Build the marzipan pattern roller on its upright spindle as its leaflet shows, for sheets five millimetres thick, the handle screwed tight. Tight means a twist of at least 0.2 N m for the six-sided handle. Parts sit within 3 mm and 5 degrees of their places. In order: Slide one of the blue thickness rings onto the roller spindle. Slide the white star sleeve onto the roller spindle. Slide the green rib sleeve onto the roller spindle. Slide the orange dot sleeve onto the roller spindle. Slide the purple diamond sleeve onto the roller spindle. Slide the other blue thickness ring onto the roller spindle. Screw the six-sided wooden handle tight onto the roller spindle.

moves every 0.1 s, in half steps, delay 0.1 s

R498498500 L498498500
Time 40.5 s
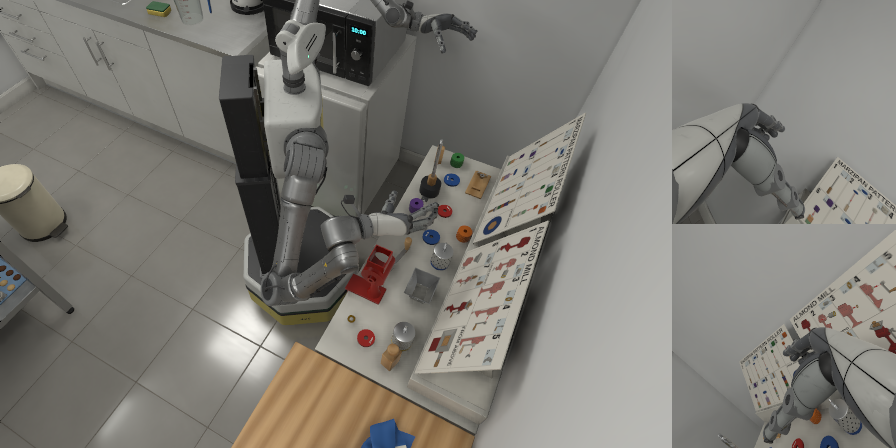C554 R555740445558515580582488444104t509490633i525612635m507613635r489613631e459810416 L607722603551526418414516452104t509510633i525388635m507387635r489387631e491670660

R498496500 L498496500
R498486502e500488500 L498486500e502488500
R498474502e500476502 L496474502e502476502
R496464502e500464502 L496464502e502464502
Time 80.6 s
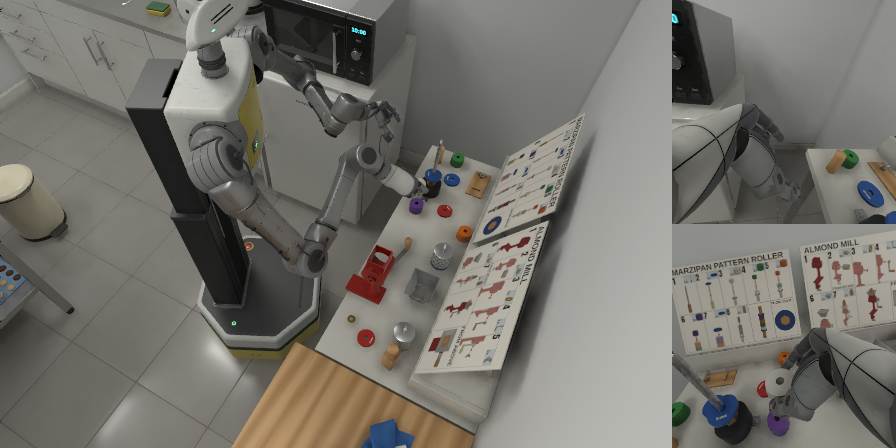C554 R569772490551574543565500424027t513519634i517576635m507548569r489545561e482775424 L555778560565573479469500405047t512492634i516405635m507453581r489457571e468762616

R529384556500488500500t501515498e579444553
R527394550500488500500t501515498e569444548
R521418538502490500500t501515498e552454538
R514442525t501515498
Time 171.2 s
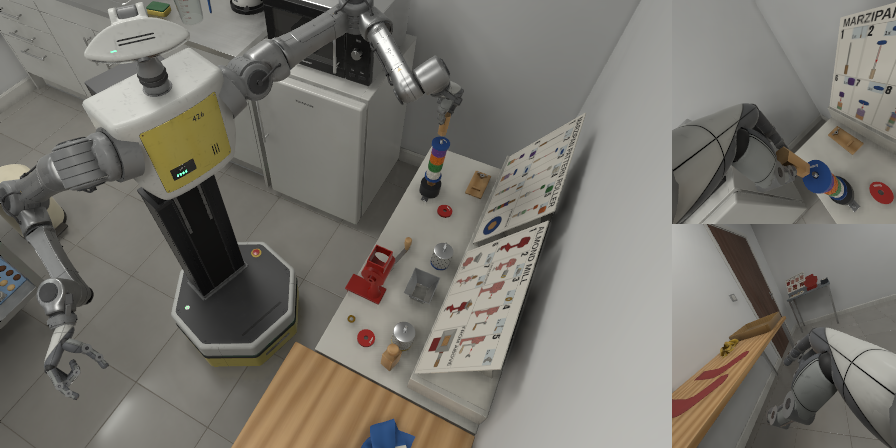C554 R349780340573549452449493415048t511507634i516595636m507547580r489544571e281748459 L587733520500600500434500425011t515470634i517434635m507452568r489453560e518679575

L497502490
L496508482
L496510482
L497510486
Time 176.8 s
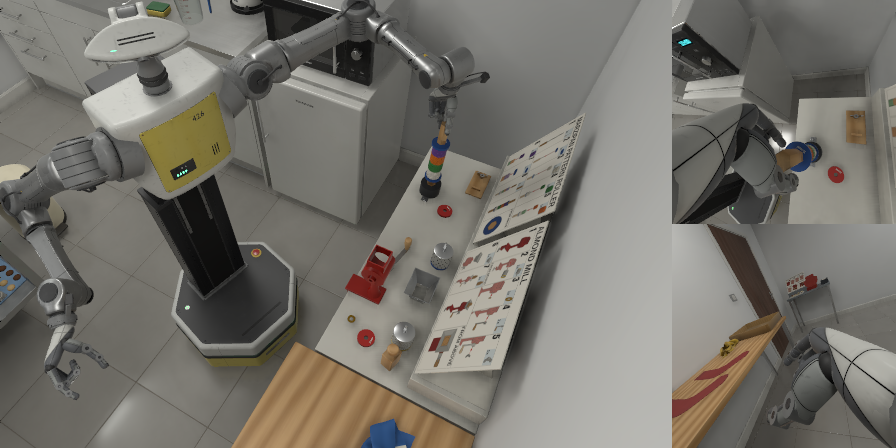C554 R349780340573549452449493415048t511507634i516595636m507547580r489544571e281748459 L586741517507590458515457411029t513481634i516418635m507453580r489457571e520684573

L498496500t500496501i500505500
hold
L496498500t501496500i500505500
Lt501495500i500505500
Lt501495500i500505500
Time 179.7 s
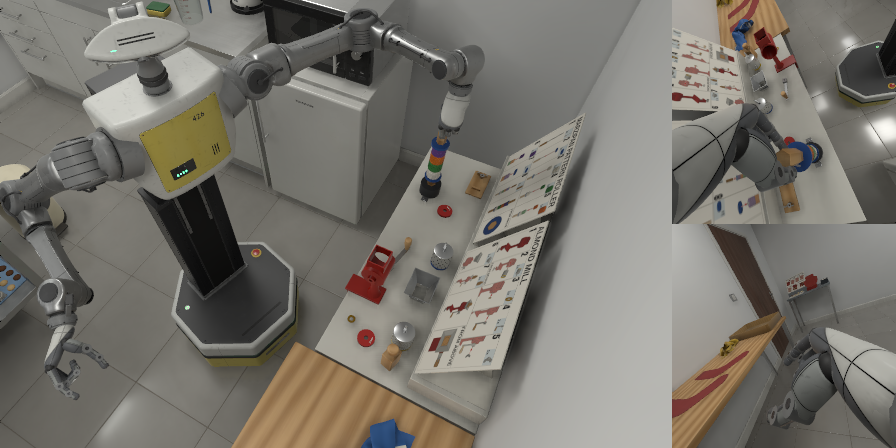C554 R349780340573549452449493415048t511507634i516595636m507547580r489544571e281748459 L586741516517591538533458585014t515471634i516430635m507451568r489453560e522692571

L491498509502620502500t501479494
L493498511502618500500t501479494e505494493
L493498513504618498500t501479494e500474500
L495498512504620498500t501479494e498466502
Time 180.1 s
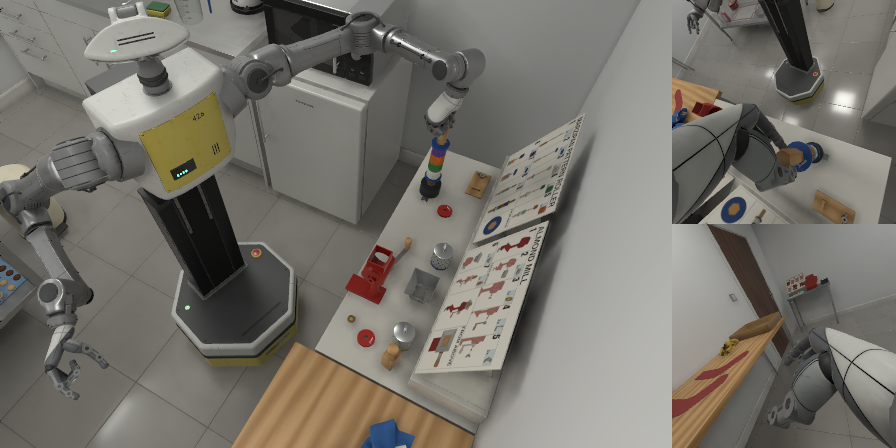C554 R349780340573549452449493415048t511507634i516595636m507547580r489544571e281748459 L585741516540591512586458529014t515471634i516430635m507451568r489453560e524693569

L499496510502620500500t501479494e494464505
L501498510502614500500t500479494
L503498508500596498500t500479494
L501498506500574498500t500479494
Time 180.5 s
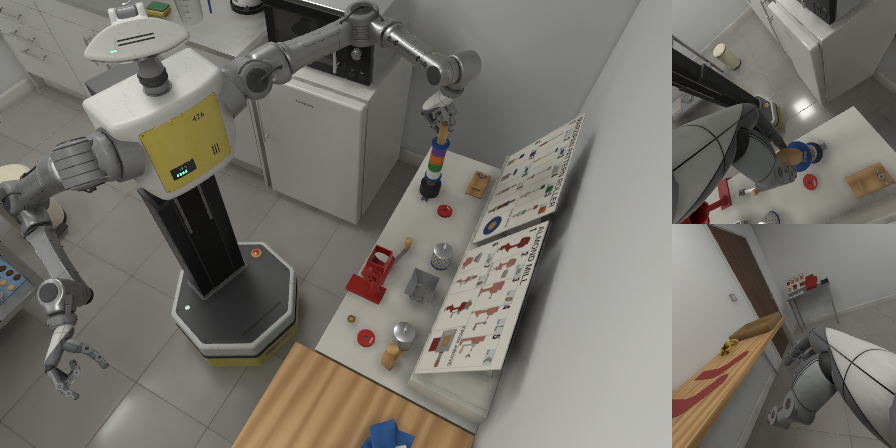C554 R349780340573549452449493415048t511507634i516595636m507547580r489544571e281748459 L585741517536591478579458454014t515471634i516430635m507451568r489453560e523687570

L500498504500542498500t500479494
Lt500479494
L498498500500502498500t500479494
Lt500479494
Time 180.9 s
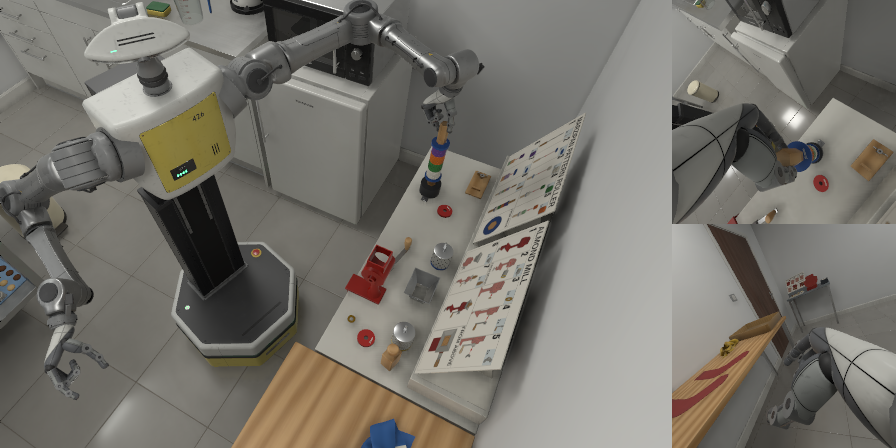C554 R349780340573549452449493415048t511507634i516595636m507547580r489544571e281748459 L586741517529591470564458436014t515470634i516430635m507451568r489453560e522686571

Lt500484496i503516495
L498496498t500495499i501505499
Lt500501500i500499500
L498496500
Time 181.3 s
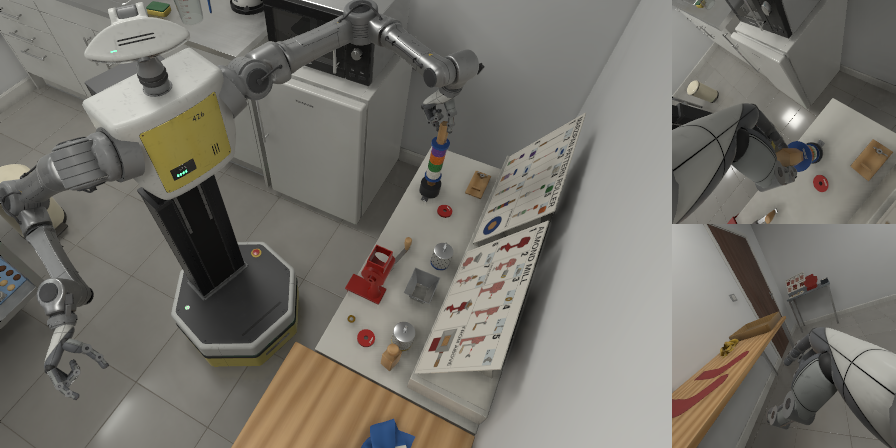C554 R349780340573549452449493415048t511507634i516595636m507547580r489544571e281748459 L586741517529591470564458435015t515471634i516429636m507451568r489453560e522686571

L498496500500498498500t500501500
L496498500500488500500i500500499
L494498499500474500500t500502500i500498500
L494498497500452500500t499506500i500492500m500501503r500501503
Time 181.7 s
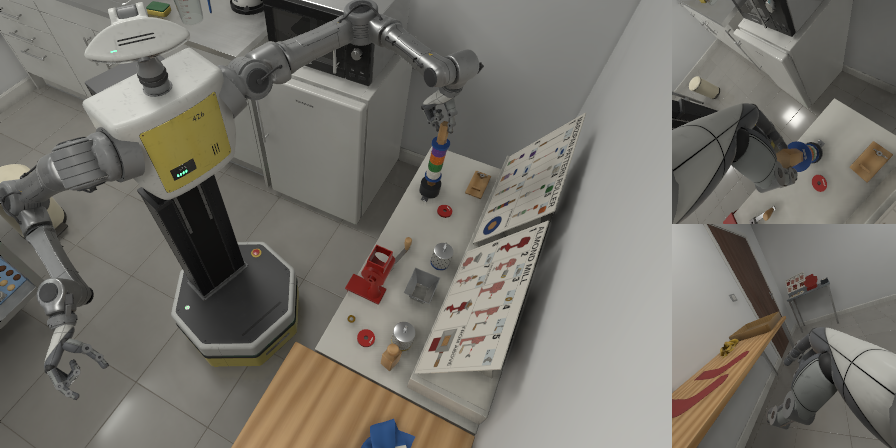C554 R349780340573549452449493415048t511507634i516595636m507547580r489544571e281748459 L586741517531591472568458439018t515473634i516427635m507451568r489453560e522686571

L493498495500430500500t499509499i500490500m500501506r500503506
L495498492500410500500t499506500i500494500m500500506r500503507
L495498490500396500500t500502500m500500507r500502507
L497498490500388500500m500500506
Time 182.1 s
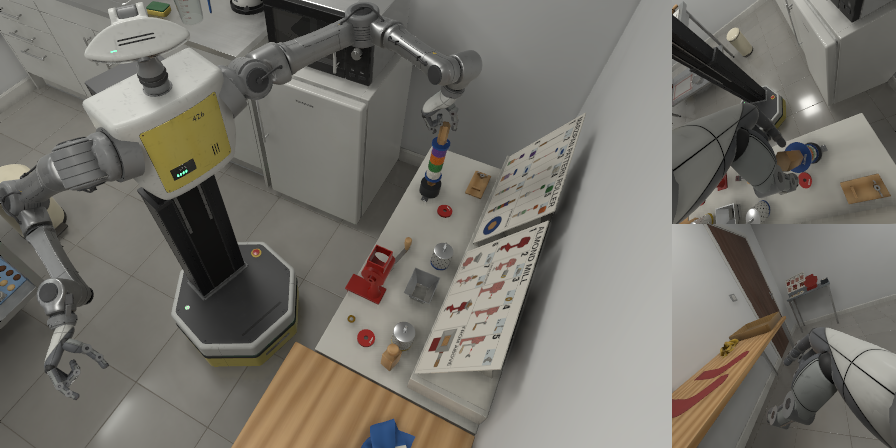C554 R349780340573549452449493415048t511507634i516595636m507547580r489544571e281748459 L585741517541591493589458484030t513481634i516418635m507452574r489456567e523687570

L497498490500388500500t500499500m500501505r500500503
L499496490500388498500
L501496492500388498500e496484504
L503496494498388498500
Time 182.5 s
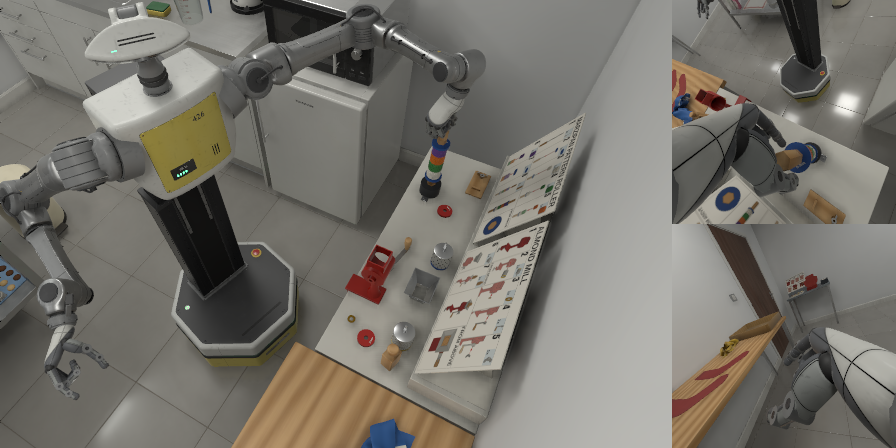C554 R349780340573549452449493415048t511507634i516595636m507547580r489544571e281748459 L585741516534590526572457554028t514480634i516418635m507453580r489457571e524688569

L506496495498390498500
L506498497498390500500
L508496499498388498500
L508496501500388498500
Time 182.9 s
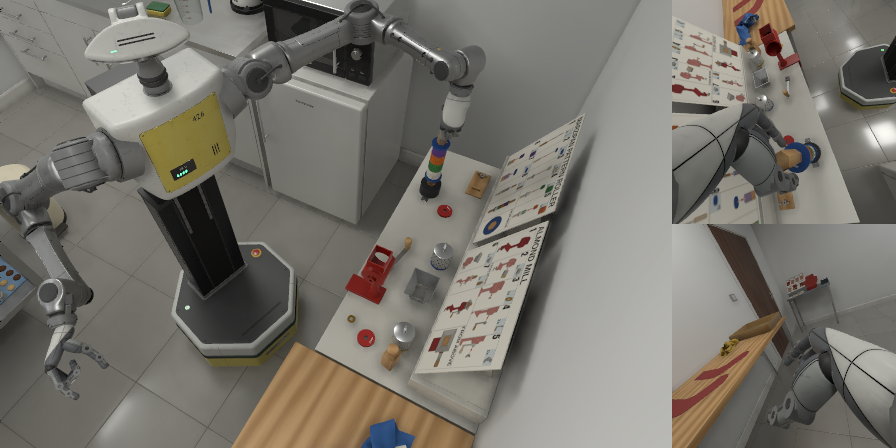C554 R349780340573549452449493415048t511507634i516595636m507547580r489544571e281748459 L586741516504591542510458590028t514480634i516418635m507453580r489457571e522685570

L506498503500388498500
L507496505500388498500
L505498508500390498500
L505498508500390498500
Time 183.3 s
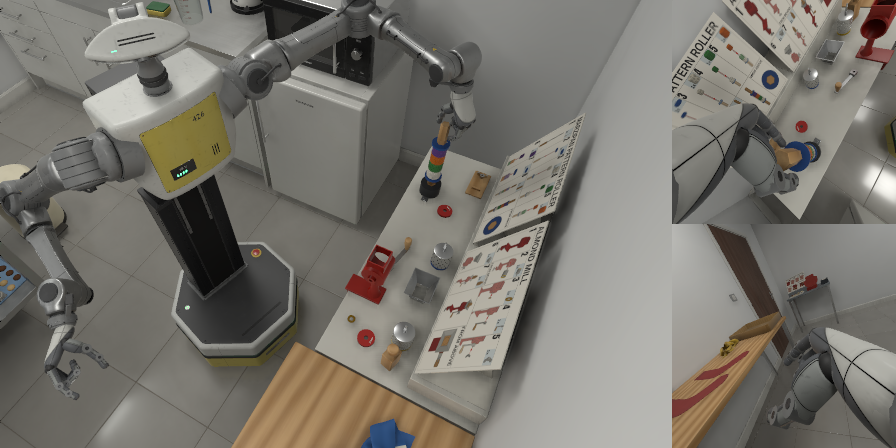C554 R349780340573549452449493415048t511507634i516595636m507547580r489544571e281748459 L587741516472590532441457568028t514480634i516418635m507453580r489457571e520681573

L503498508500388498500
L501496510500388498500
L497496510502390498500
L497496510502388500500
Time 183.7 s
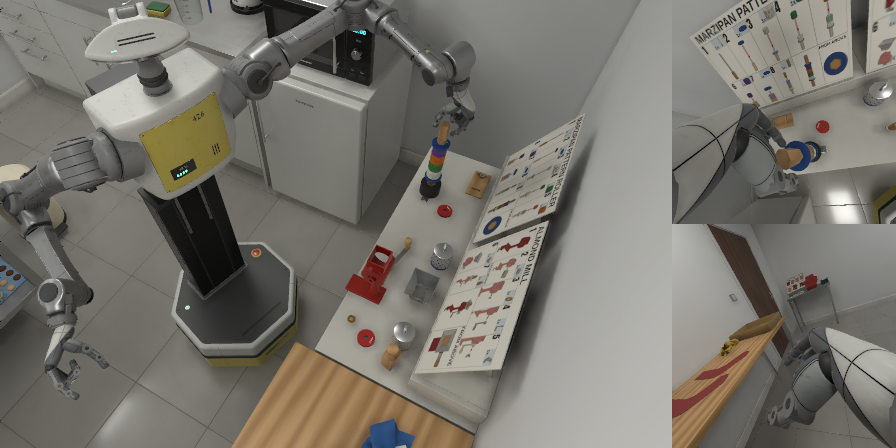C554 R349780340573549452449493415048t511507634i516595636m507547580r489544571e281748459 L587741517458591502410458504028t514480634i516418635m507453580r489457571e518676575

L495498509500388500500
L493500509500388500500
L491498507500392500500
L490498505502408500500
